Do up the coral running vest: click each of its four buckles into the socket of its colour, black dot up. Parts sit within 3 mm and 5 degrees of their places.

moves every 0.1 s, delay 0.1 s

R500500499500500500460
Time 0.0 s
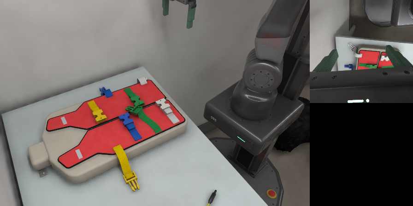C545 R519618473500600500565500424110e593529427

R497503494500503499460
R492509486500508498460
R486516476500515496460
R481522467501520494462
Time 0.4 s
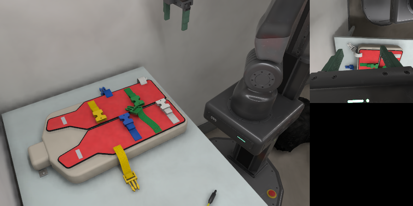C545 R517621469502600500558498419073e592529428

R478525461501523493500
R478526460500524493500
R478526460500524494500
R477526460500525494500
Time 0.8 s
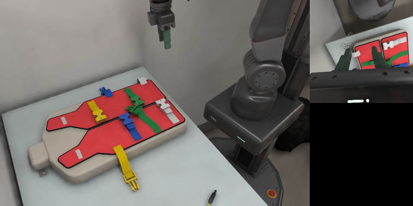C545 R507632453513599499526495404046e579529430

R477526460500525494500
R478527461500524494500
R478526461500524494500
R478526460500525493500
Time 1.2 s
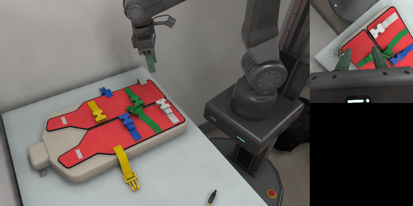C545 R497643436521598493489496401046e562532428

R477526461499525493500
R477526461499524494500
R481522466500521495500
R486516474500516496500
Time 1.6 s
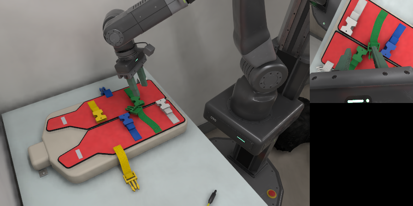C545 R487655419527595485454499411046e544538423

R492509485500510498500
R497503494
R500500499
hold
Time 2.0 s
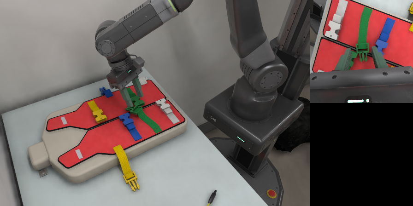C545 R483659413528594482444501417046e537542420

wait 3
R502498500
hold
R502499500
hold
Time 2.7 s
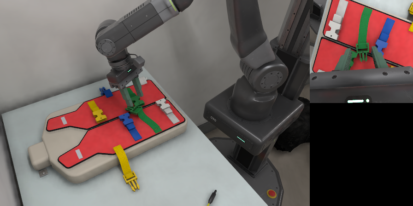C545 R484658413528594482444501417046e537542420

hold
R504511498500501501500
R506523496500501502500
R507524496
R506519497
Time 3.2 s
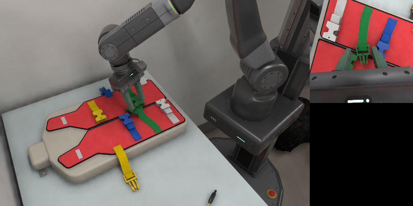C545 R485664412527595482443500418046e536543419

R504511498
hold
hold
R501499500500500500460
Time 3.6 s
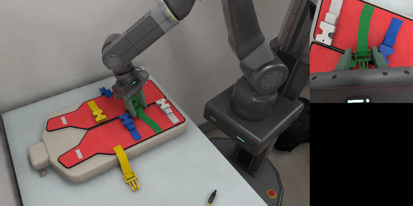C545 R486669412526595482443500418046e533544418

R501499500500500500460
R501499500500500501460
hold
R502499500500500500500
R501500500500500500490
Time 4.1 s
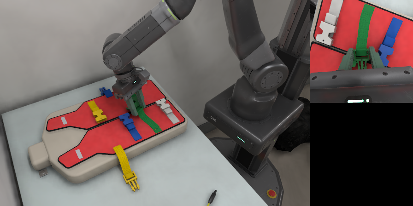C545 R486669412526595482443500418035e534544419

R501500500500500500490
R501500500500500500490
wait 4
R502493499503505502500
R504488498505510505500
R508488496506512506500
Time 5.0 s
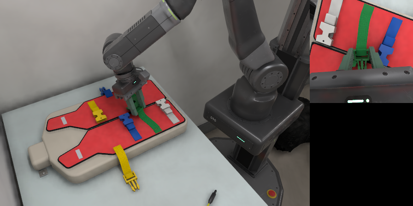C545 R486668411525595483441501419035e535543418

R510493494507513507500
R511497492507513507500
R513501492507514507500
R512506493507514506500
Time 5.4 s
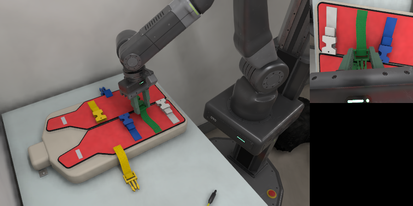C545 R490665409512599489426501432035e545538417

R510509494507513506500
R507513497506510505500
R503515500504506503500
R499510504502503502500
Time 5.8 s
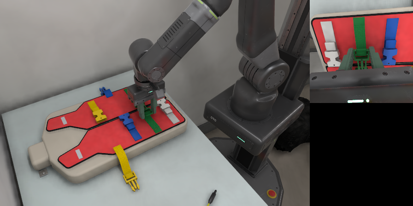C545 R494669406502600498415501448035e549537413

R497503507
R498500506
hold
hold
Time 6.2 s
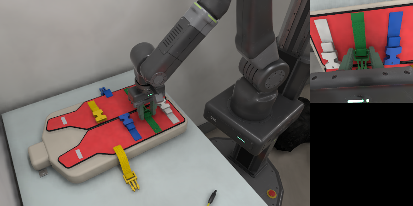C545 R493672409500600499413500450035e547538413

hold
R497499507
R494498513500500499500
R492499515
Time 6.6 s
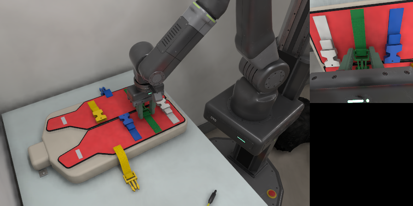C545 R492672410501600499414500450035e547538413

R493499514500500500500
R494499512
R495499511
R494500511
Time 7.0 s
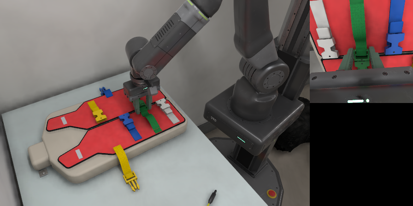C545 R489671415502600498414501449035e544539416

R493500512
R493500512
R493499510
R497499504
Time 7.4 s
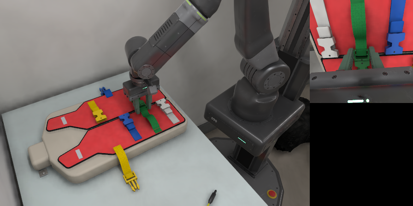C545 R489671415503600498414501449035e544539416

R501499498
R502499497
hold
hold
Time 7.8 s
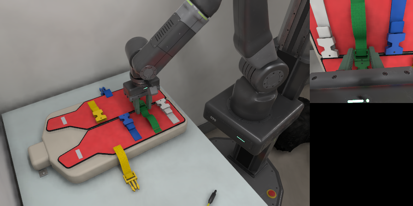C545 R489672415502600499414501448035e544539416

R501499499501502501515
R501499499
hold
hold
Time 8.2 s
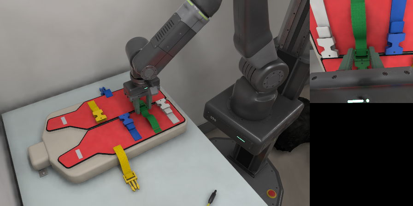C545 R489672415501600499414501448035e544539416

hold
hold
hold
hold
R499487502
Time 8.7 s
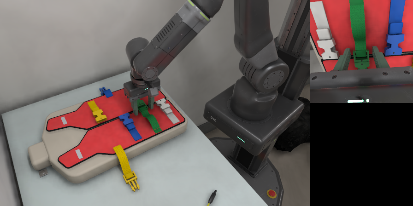C545 R490671414501600499414501450050e545539415

R494475506501500501500
R482475518503499502500
R469483530504499502500
R461492537504499503500
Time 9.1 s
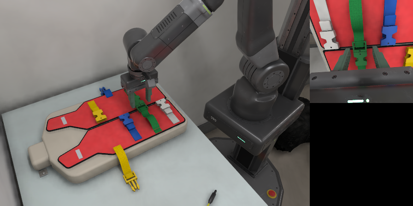C545 R486664418500600501414501449050e548537418

R459497539504499503500
R459499539504499503500
R460500539504500503500
R460501539504500503500
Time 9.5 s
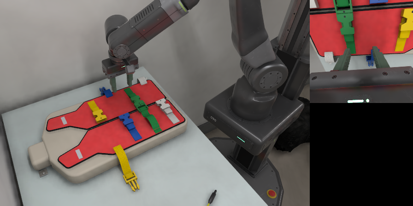C545 R468661435496600507415500448050e539541423

R461505538505499503500
R467519532505499504500
R475532525505499504500
R486535516504499503500
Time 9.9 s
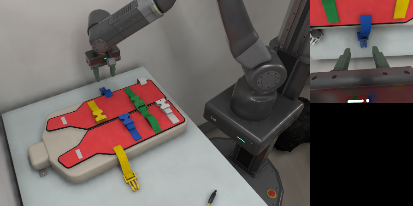C545 R451665451492599513415500448050e526549428

R494530508503499502500
R499517503
R501505500
hold
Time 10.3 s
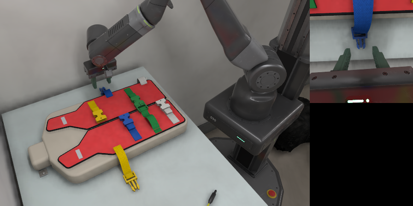C545 R447678456489598517416500447050e517556430

hold
hold
hold
R501507501
R500515502501500501500
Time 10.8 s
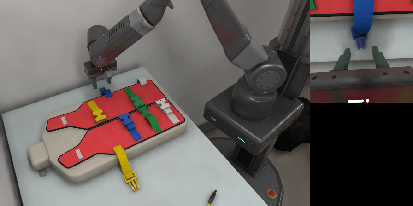C545 R447678456489598517416500446050e517556430

R500518503
R500515502
R501508501
hold
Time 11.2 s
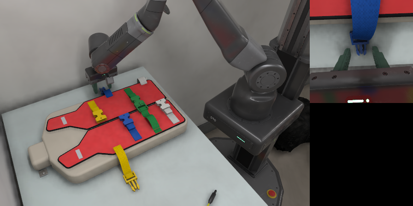C545 R446686457489598518415500447050e513559430

R501499500
R501499500500500500472
hold
hold
hold
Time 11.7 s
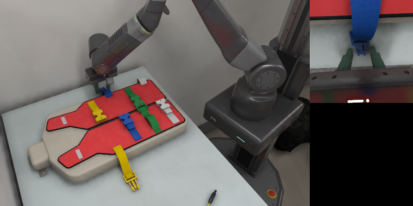C545 R446686457489598518415500447028e512560430

hold
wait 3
R501488500499500500500
R501474500497501499500
R501460499496501498500
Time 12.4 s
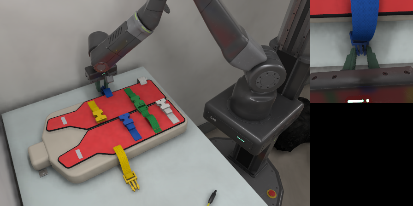C545 R446682457489598517415500447023e513559430

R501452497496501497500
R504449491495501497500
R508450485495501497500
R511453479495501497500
